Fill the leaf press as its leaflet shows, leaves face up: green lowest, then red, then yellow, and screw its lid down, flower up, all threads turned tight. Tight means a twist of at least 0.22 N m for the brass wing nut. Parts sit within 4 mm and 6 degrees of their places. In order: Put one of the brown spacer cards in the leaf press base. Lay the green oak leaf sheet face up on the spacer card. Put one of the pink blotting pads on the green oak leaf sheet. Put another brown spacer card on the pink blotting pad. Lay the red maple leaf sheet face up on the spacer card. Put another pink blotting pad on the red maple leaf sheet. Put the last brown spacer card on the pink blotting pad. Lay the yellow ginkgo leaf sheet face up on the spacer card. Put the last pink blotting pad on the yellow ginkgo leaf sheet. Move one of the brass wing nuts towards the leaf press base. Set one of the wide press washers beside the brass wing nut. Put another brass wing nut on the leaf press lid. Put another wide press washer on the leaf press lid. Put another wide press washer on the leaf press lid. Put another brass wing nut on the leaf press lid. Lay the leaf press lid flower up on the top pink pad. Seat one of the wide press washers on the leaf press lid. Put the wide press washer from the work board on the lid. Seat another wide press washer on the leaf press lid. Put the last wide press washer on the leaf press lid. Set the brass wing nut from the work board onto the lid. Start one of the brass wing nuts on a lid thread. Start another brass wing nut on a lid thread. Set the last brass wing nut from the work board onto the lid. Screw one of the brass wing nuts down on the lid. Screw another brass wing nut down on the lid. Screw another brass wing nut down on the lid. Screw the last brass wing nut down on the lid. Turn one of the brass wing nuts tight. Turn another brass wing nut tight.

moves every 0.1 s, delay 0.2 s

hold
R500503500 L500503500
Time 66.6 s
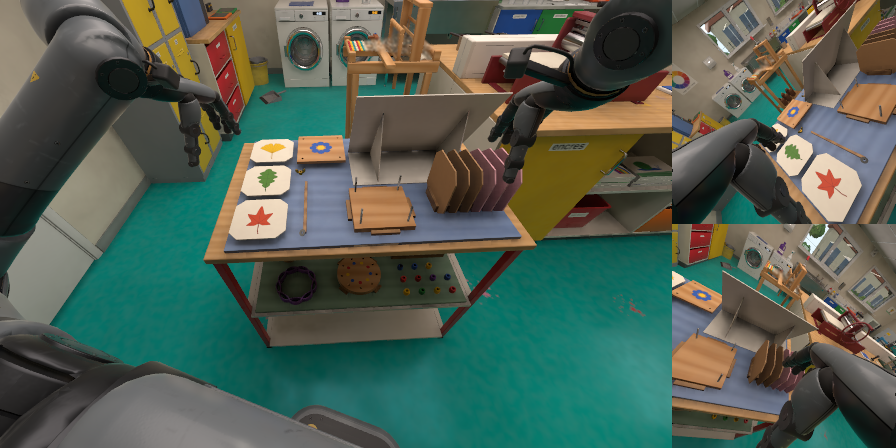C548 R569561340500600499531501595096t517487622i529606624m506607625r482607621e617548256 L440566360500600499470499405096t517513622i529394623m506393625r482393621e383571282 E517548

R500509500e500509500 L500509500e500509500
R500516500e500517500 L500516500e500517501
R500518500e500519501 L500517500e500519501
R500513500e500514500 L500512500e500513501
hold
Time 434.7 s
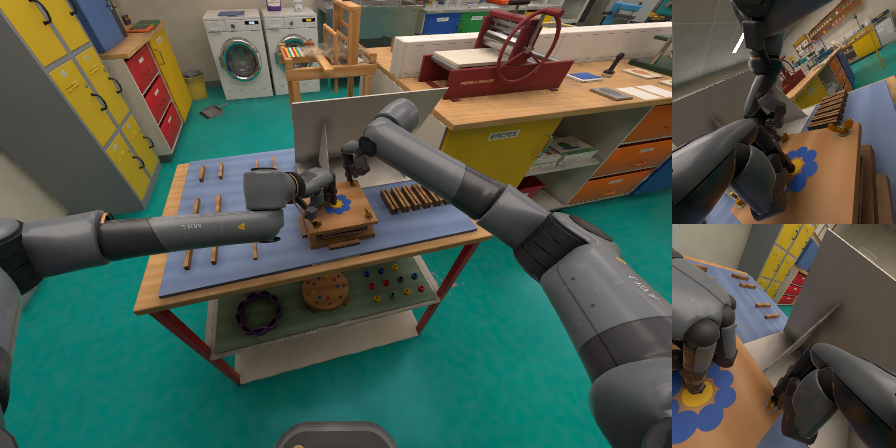C547 R511609394499600500443500582000t523544581i524550625m506544575r487540567e580574303 L493611373524594526451535420000t524456581i524449625m506456575r487460567e396563292 E500547

R497485493504501503500i499490495e511497497 L485482511495500506500i500502499
R495486480507501506500e523506489 L472491521490500510500
R493496468509500509500i500496498 L465496528488500512500
R489503462511499512500i500504501 L462497529487499512500i500499500
R488508460513499513500i500505502 L465498525488499510500
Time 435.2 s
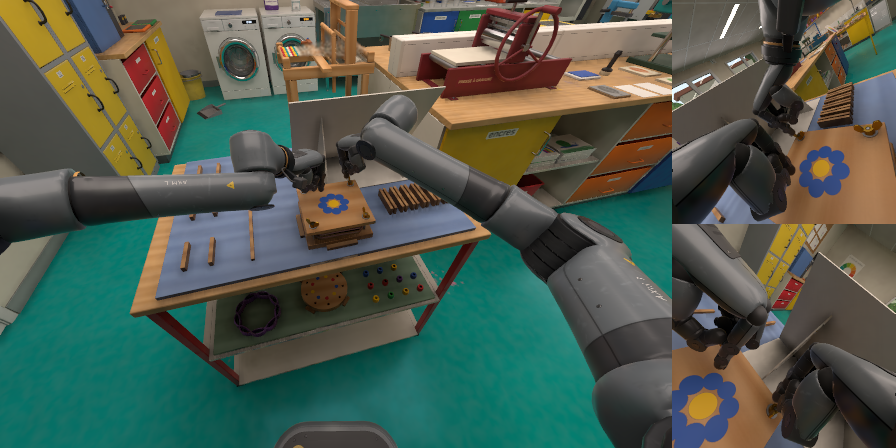C547 R507604390494600506445491583000t523542581i523543622m506544575r487540567e581574302 L483603379515598516449522417000t524457581i524452624m506456575r487460567e395548293 E500547

R490510463512500512500 L473498519491500508500i500499500
R493513474507500508500 L484499512494500506500
R497515487i500499500 L494499506
R499516496i500499500
R500514499500500500500
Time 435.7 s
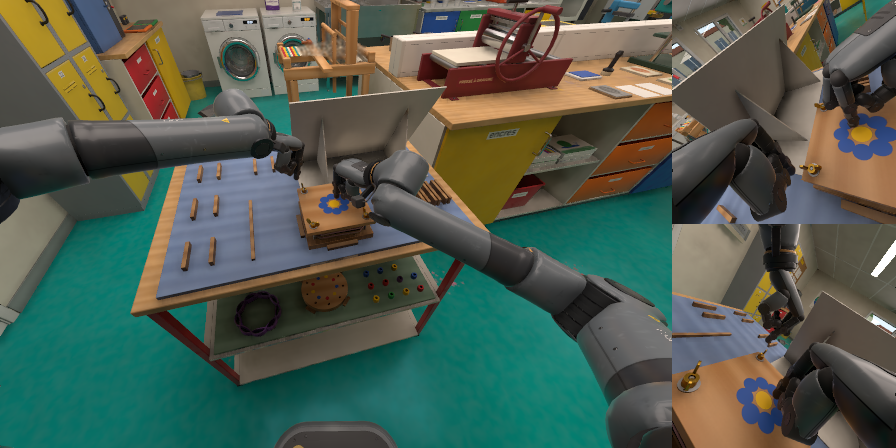C547 R502609373476594524448466579000t523543581i524548624m506544575r487540567e593590286 L469602389501600500448500415000t523457581i523453624m506456575r487460567e402539298 E500547

R501514499 L501500500500501500500
R501518500
R500519501
hold
hold
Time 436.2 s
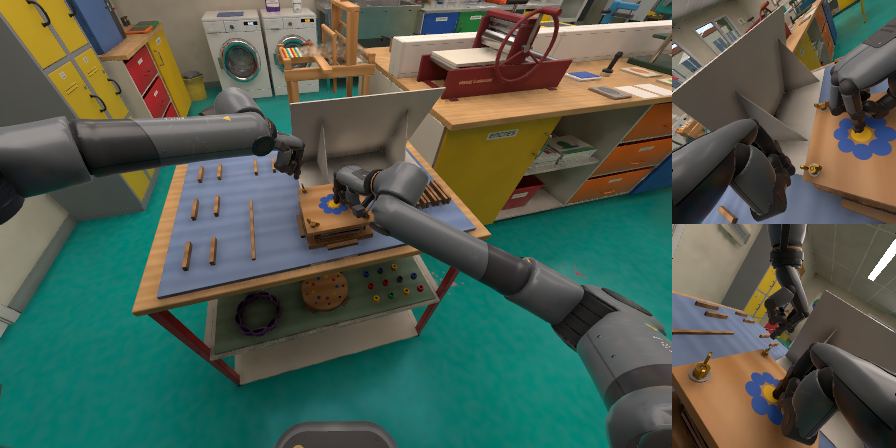C547 R502611373475593526448464578000t523543581i524548624m506544575r487540567e593593285 L469602390500600500447500415000t523457581i523453624m506456575r487460567e403539299 E500547

hold
hold
L499502503
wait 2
L503508492
Ri500501500 L506514483
L505518487
L501518498e500502500
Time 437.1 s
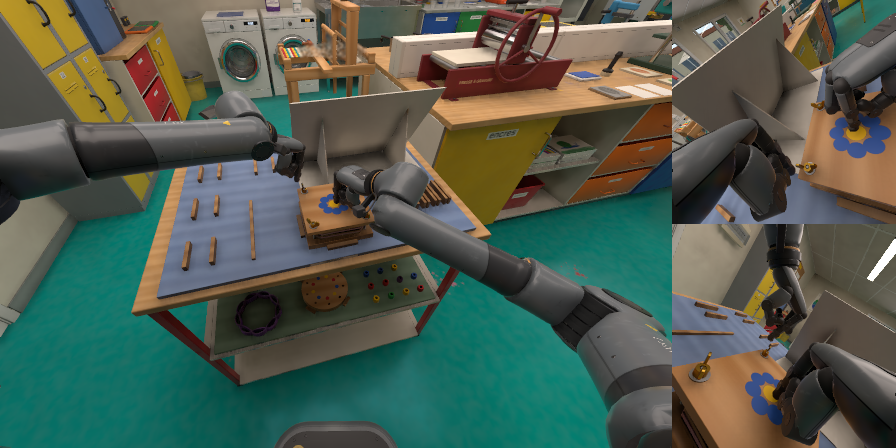C547 R502611373474593526449464578000t523543581i524547624m506544575r487540567e593593285 L470603387500600500447500415000t523457581i523453624m506456575r487460567e402539298 E500547

Ri500499500 L498514507
L496506513
L498502516
L503503516
L508503513
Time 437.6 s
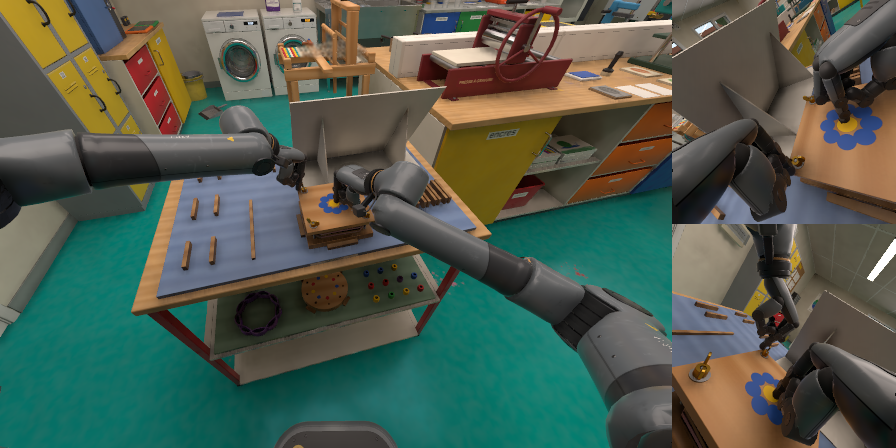C547 R502611373474593526449464578000t523543581i524548624m506544575r487540567e593593285 L470608387500600500447500415000t523457581i523453624m506456575r487460567e402540299 E500547

L512502510i500498501
L512502506
L511502501
L509501496i500497501
L508501494
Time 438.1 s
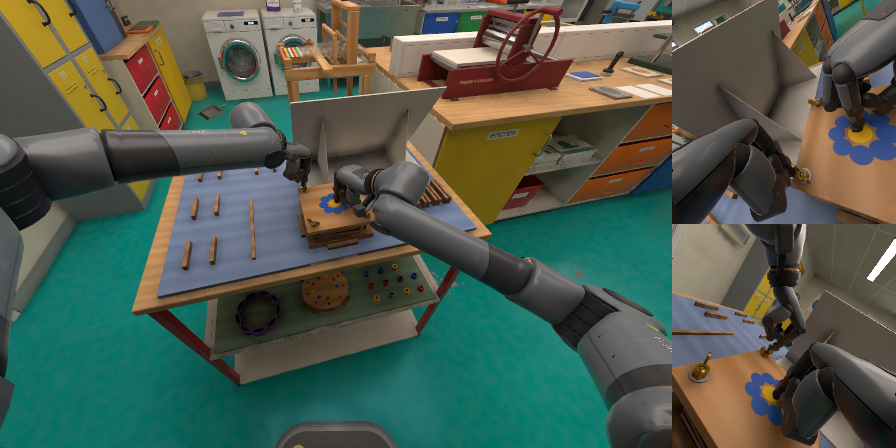C547 R502611373474593526449464578000t523543581i523547624m506544575r487540567e593593285 L473609391500600500447500415000t523457581i523455623m506456575r487460567e407542302 E500547

L507501496i500498501
hold
hold
hold
L505502502
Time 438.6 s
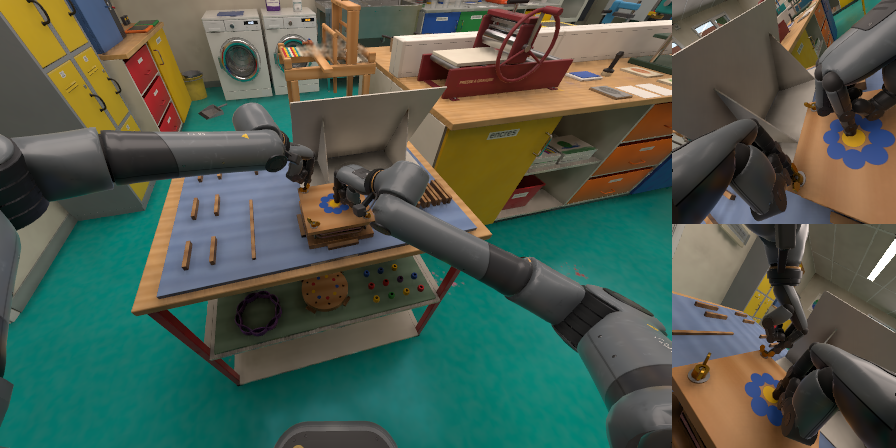C547 R502611373474593526449464578000t523543581i523547624m506544575r487540567e594593285 L475608389500600500447500415000t524456581i524452624m506456575r487460567e407541301 E500547

L505502504
L504502504i500501500
L503502501
L503501491i500499500
Ri500499499 L504501483
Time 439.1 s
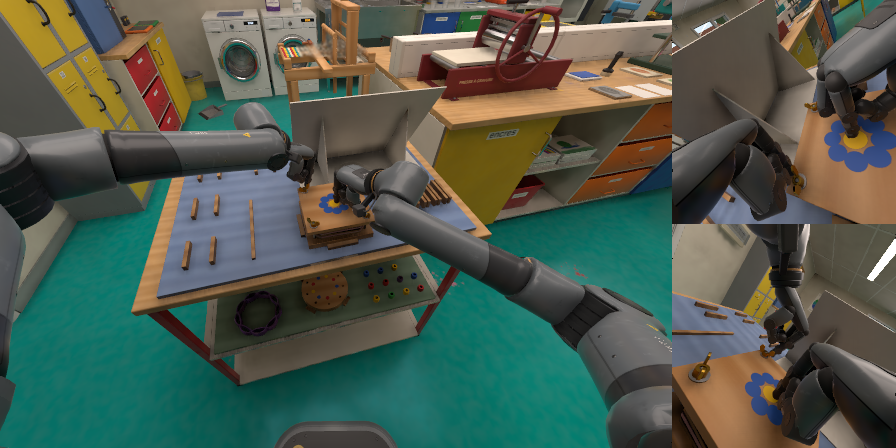C547 R502611373474593526449464578000t523543581i524547624m506544575r487540567e593593285 L475608390500600500447500415000t524456581i523453624m506456575r487460567e407542302 E500547

L505501485i500501500
L504502491i500505499
hold
Ri500504502 L504503496i499510497
Ri500499500 L504503496i499512496
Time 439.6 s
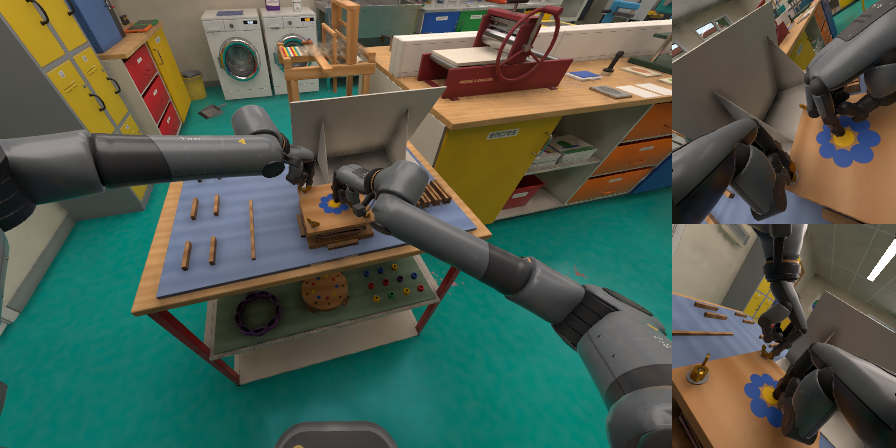C547 R502611373474593526448464578000t523544581i523547623m506544575r487540567e594592284 L476608386500600501448501415000t524456581i524444626m506456575r487460567e404541300 E500547

Ri500503501 L502504494i499513496
Ri500499500 L501504492i499514495e496497497
Ri500501500 L501504492i499516494e498495498
Li498518494e499498499
Ri500499500 Li498520493
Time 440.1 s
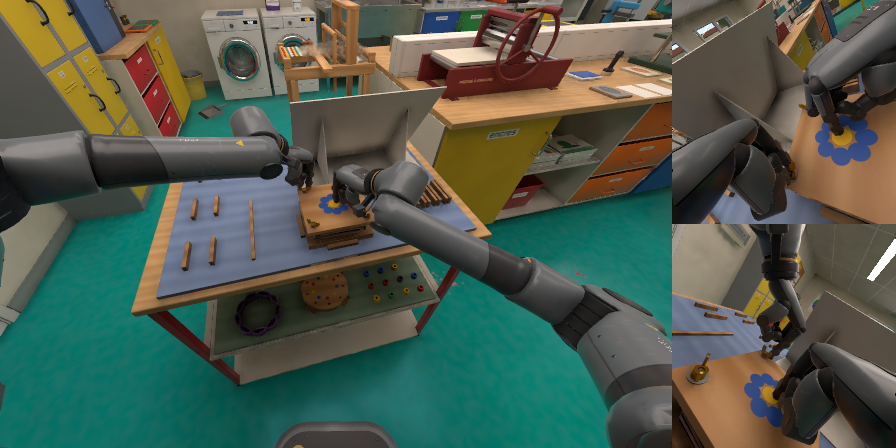C547 R501611373474593526448464578000t523544581i523547624m506544575r487540567e593593284 L475608385500600501448501415000t524456581i524442627m506456575r487460567e403541299 E500547

Ri500502501 Li498521492
Li498522492
Ri500498499 Li498523491
L499504493i498523491
Ri500497499 L495504491i498523490
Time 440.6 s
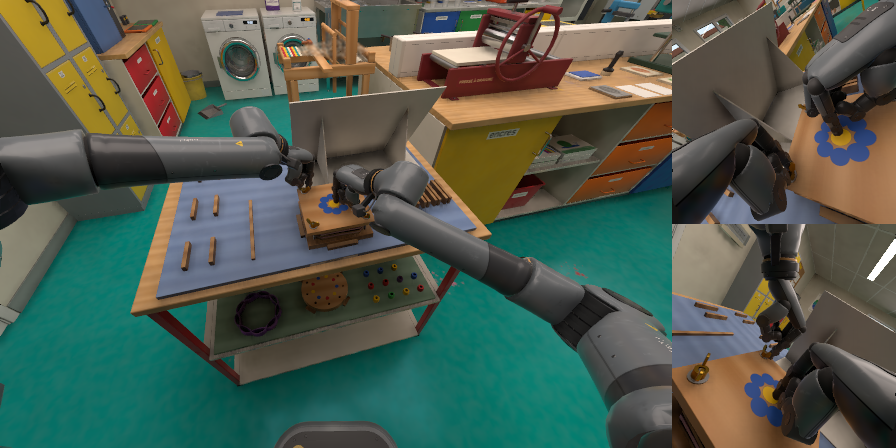C547 R501611372474593526448464578000t523544581i523547624m506544575r487540567e593593284 L475608385500600501448501415000t524456581i524444626m506456575r487460567e403540299 E500547

L494503491i498524490
Li498526489
R502519501i500499500 L495504495i498528488
hold
Li498529487
